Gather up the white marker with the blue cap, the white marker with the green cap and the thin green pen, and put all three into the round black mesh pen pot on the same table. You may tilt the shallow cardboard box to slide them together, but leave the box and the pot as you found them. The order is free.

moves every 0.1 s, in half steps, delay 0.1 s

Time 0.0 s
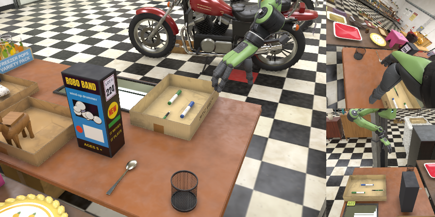C533 R556610457500600500405500468096t515488623i521606624m504606625r487607622e596521525

hold
Rm500498500
Ri498500500m500481499r500489501
Ri496500500m500456485r500458494
Ri495500500m502444462r502436467
Rm502457456r503448447
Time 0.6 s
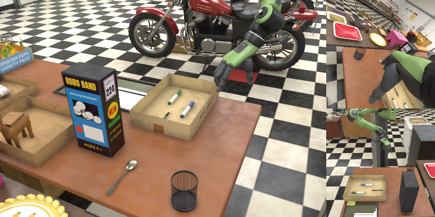C533 R556610457500600500405500468087t515488623i518605624m504574618r487579621e596521525

Ri498500500m502481468r502476456
Rm501495486r501496478
Rm500499493r500499493
Rt500501500i499499500m500500495r500500495
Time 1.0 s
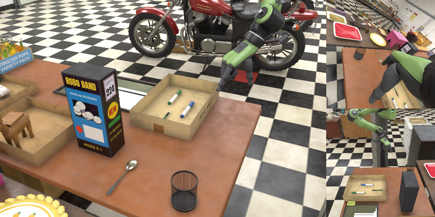C533 R556610457500600500405500468071t515488623i516605624m506544579r490540571e596521525

R492506502494502498500t500509501i499491501
R482518505486506496500t500512501i500489501
R471526512477510492500t500514500i500485497
R464530519471512490500t500512494i500487490
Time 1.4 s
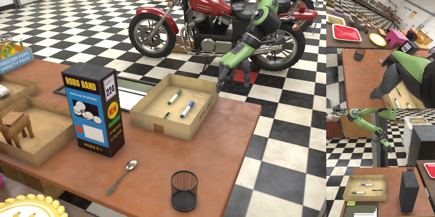C533 R554613457502600493405500470057t515497624i515595625m506544574r490540567e596521525

R459530526466514490500t500513487i501485483
R460526531464516489500t500512484i501489486
R463520535464516489500t501510487i502490492
R464514541466514490500i500497498
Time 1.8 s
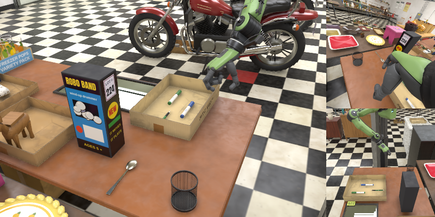C533 R546618462508595470402502480031t516514611i516577608m506544574r490540567e597522525

R465510549466514487500i500496500
R467504557466514487500t500504500i500499500
R467496569466516487500t500505499i501495498m500500499r500500499
R467488583467518488500t500503500i500499500m501500500
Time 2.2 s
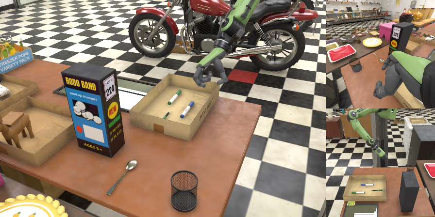C533 R539619472512584447401507489024t516519606i517573608m506544574r490540567e599524526

R468482596472518489500t500502499i500496499m500500499
R470476605476518489500t500507499i501492498m500500497r500500497
R473470607482518491500t501500500i500499500m499500500r501500500
R476468606488516492500t500499501i499504501m500500501r500500501
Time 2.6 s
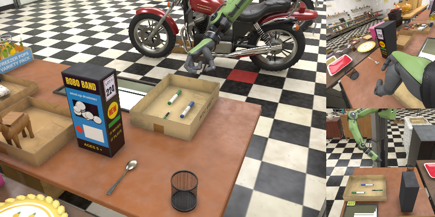C533 R532615491511571430401514500015t516525605i518566606m506544572r490540564e601526526

R477466604496516492500i499506502
R477464604502516494500
R477462604506514494500
R480462604510514495500
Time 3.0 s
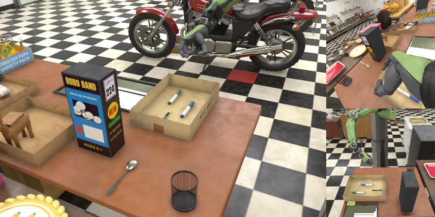C533 R527607513506568427402519511020t516522606i517571608m506544574r490540566e600525526

R483460603517516497500
R483458603521516497500
R484456602524514496500
R485458600527514496500
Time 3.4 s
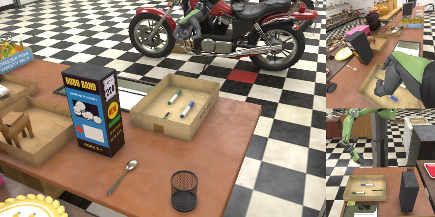C533 R523599535500577436405520523020t516522607i517572608m506544574r490540566e596521525

R483456599531514496500
R483452599535514497500
R486454594538512496500
R490456589538512496500
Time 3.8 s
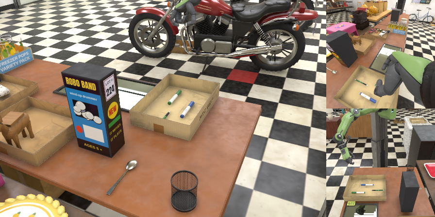C533 R520590557497589454408515536020t516522607i517572608m506544574r490540566e590517523

R490460577533512498500
R493466562527510499500
R495478540520506499500
R498490518
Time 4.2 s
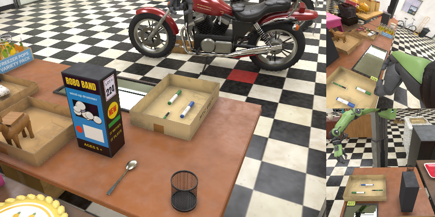C533 R518583572496597475411508545020t516522607i517572608m506544574r490540566e586514521

hold
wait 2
R501504498
R500512500e500510500
R500520500e500520500
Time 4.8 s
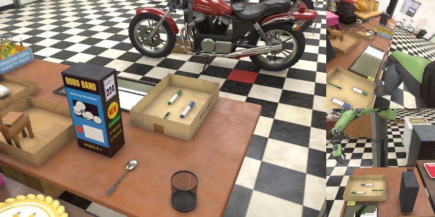C533 R518583573496597477411507546020t516522607i517572608m506544574r490540566e585514521

R500528500e500530500
R498532499e500534500
R498540499e500540500
R501548498e500544500
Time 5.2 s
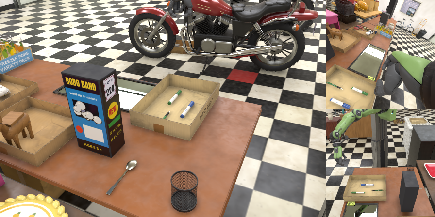C533 R518588573496597477412507546020t516522607i517572608m506544574r490540566e585519521

R501554498e502546501
R500554500e502548501
R499550502e502548501
R499548502e500546500
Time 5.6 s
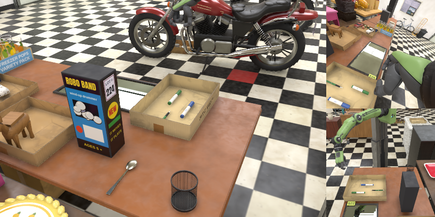C533 R518599573496597477412507546020t516522607i517572608m506544574r490540566e585529521

R500546500e500546500
R500548500e500546500
R499548502e500546500
R499548502e500546500
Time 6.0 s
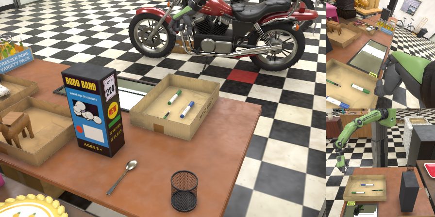C533 R518609573496597478412507546020t516522607i517572608m506544574r490540566e585539521

R500548500e500546500
R500548500e500546500
R500548500e500546500
R499548502e500546500
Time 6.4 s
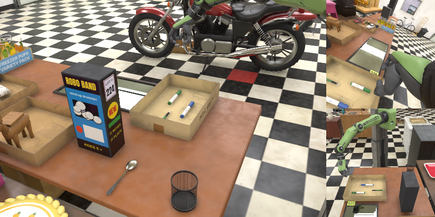C533 R518619573496597478412507546020t516522607i517572608m506544574r490540566e585549521

R499548502e500546500
R498546499e500546500
R498546499e500546500
R500546500e500546500
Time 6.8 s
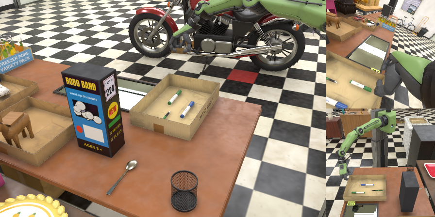C533 R518629573496597478412507546020t516522607i517572608m506544574r490540566e585559521

R500548500e500548500
R500550500e502548501
R499550502e500548500
R499546502e500546500
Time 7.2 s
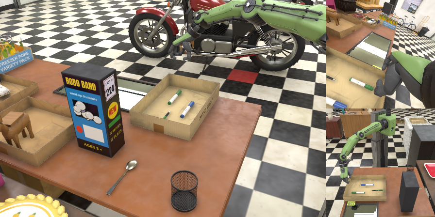C533 R518639573496597477412507546020t516522607i517572608m506544574r490540566e585569521

R500546500e500546500
R500548500e500546500
R500550500e502548501
R500550500e502546501
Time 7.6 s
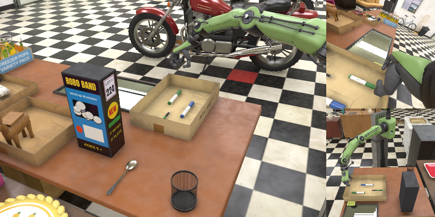C533 R518649573496597478412507546020t516522607i517572608m506544574r490540566e585579521

R500548500e500546500
R499548502e500546500
R499544502e500546500
R500540500e498546499
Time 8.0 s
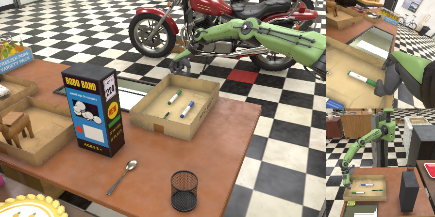C533 R518659573496597478412507546020t516522607i517572608m506544574r490540566e585589521

R500534500e498542499
R500526500e498532499
R498518499e500520500
hold
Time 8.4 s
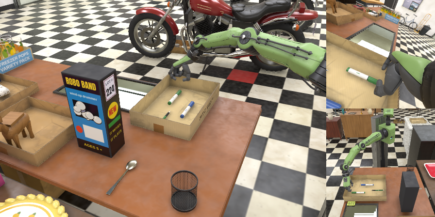C533 R518666574496597477412507546020t516522607i517572608m506544574r490540566e585598521

R501504498
hold
hold
hold
R498520499503504502500
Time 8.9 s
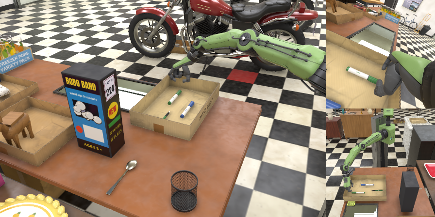C533 R518667573496597477412507546020t516522607i517572608m506544574r490540566e585599521

R494542498507506504500
R495556497510508507500
R496554495513508506500
R497544493511508505500
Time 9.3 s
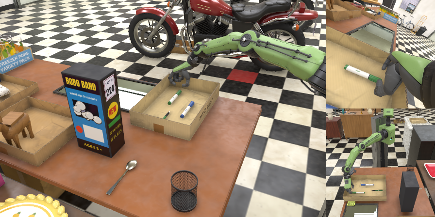C533 R517675573493598481413503549020t516522607i517572608m506544574r490540566e586600521

R500536493509506504500
R501528496508504503500
R500520500508504503500
R500514500506504502500
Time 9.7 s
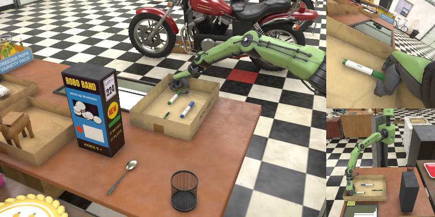C533 R516682572489599488415497553020t516522607i517572608m506544574r490540566e588601522

R501510498504504501500
R501506498
hold
hold
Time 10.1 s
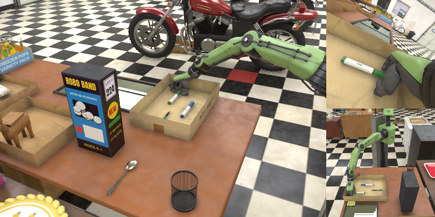C533 R516684573488599492417494555020t516522606i517572608m506544573r490540566e588601522

Rt501504500i501496500
Rt501505500i501495500
Ri501495500
Ri500495500
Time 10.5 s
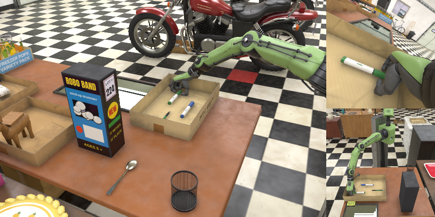C533 R516684573488599492417495555016t517525606i517569608m506544573r490540566e588601522

Ri500495500
Rt499497500i500495500
Ri501495500
Rt500497500i501495500
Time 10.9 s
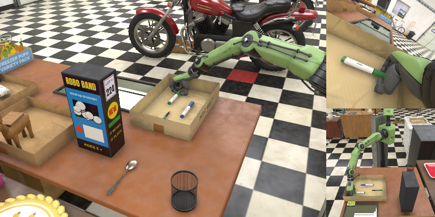C533 R516684573488599492417494555012t517527606i518563608m506544573r490540566e588601522

Rt500498500i501495500
Rt501500500i500499499
Rt500503499i500498498m500500501r500500499
Rt500506499i500497498m500500498r500500497
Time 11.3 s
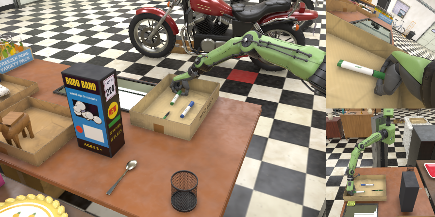C533 R516684573488599492417494555012t517524606i519558608m506544573r490540566e588601522

Rt501506498i501495497m500500497
R501498498497498501500m500500497r500500497
R500490500496496499500t500505499i501493497m500500497r500500497
R497480501494496498500t500503500i501494498m500500497
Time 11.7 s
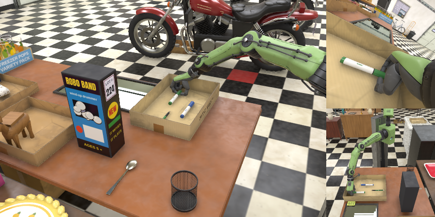C533 R516685573489599492416495555007t518529605i519558607m506544570r490540563e588601522

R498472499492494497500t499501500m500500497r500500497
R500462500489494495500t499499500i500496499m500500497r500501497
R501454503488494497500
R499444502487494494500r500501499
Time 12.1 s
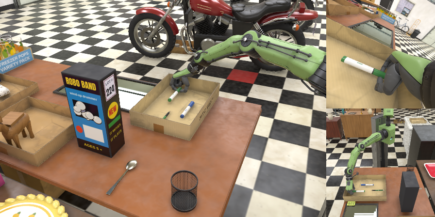C533 R516679573491599485414500552006t518529606i518558608m506544566r490541559e587600522

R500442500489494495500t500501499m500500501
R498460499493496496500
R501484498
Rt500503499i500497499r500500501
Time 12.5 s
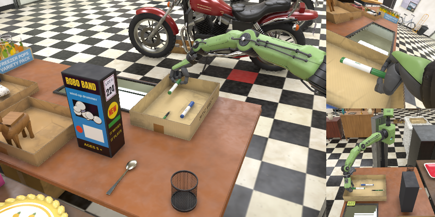C533 R516669573495597478412506548005t517529606i519555607m506544566r490542558e585599521

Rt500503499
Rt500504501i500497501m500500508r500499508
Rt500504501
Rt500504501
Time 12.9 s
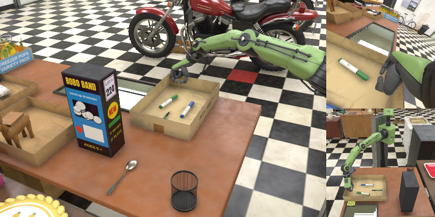C533 R516669573495597478412507548001t517532605i519553607m507544568r490541561e585599520

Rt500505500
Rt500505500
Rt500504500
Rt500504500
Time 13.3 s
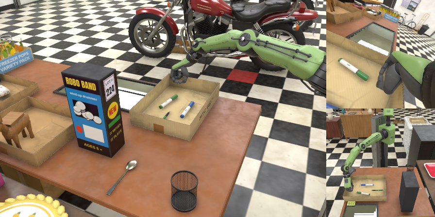C533 R516669573495597478412507548000t517537606i519552608m507544574r490541566e585599520

Rt500499500i499505500
R496502492499500502500t500490500i498513500
R491506485495502504500t499483500i498519500
R487506480492504504500t499487500
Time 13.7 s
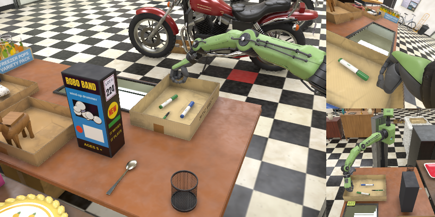C533 R516669572495597477412507548000t517537607i519557608m507544574r490541566e585599520

R487506480492506504500t500491501
R485508478492504504500t500497500
R487508480492504504500
R489510481493506503500t500499499
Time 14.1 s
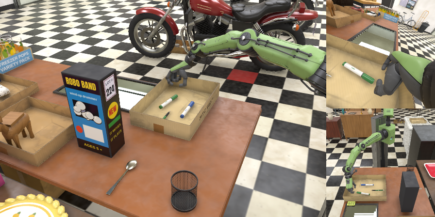C533 R513671568491596472414507550020t517523607i517572608m507544574r490541566e585598521

R489512481493506503500
R492516480493506503500
R496518481493506503500
R498522484496506502500
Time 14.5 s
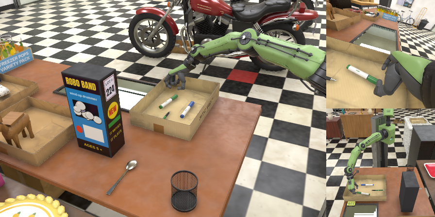C533 R511673564488594468416507553020t517522606i517572608m507544574r490541566e585598521

R499522487498506503500
R499524490501506503500
R498524492505504503500
R499526494508504503500
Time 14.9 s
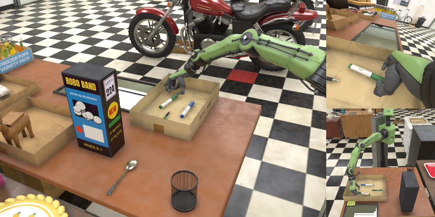C533 R510678561485593467418507557020t517522606i517572608m507544574r490541566e587599521

R501526498511506502500
R502524501509506501500
R501520498508506503500
R499512497
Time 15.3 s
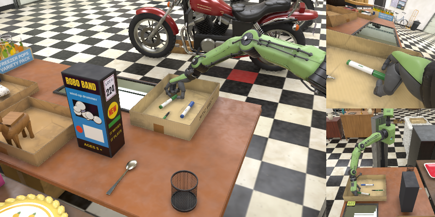C533 R510683561482595473420502560020t517522606i517572608m507544574r490541566e587600522

R501508498502502501500
hold
Rt500502500i500497500
R502506497t500505500i500495500
